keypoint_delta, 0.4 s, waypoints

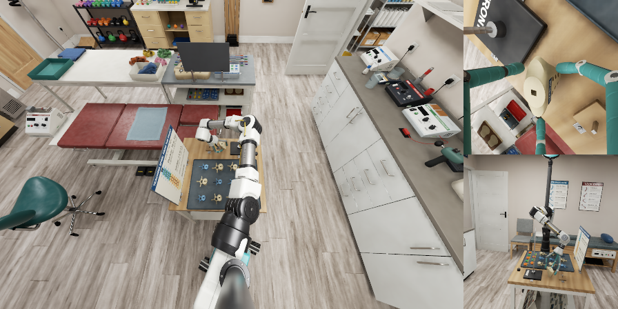R -73 1037 699, 40 87 29, -90 43 -3, 84, tips 0 -33 199, 27 16 200, -70 41 200. Base. Head -68 59. Camera 1905, 0 86 51, 100 0 0

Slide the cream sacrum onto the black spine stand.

R500500500469515499531485501t500518500i488493500m513492500 B500500500 E501500
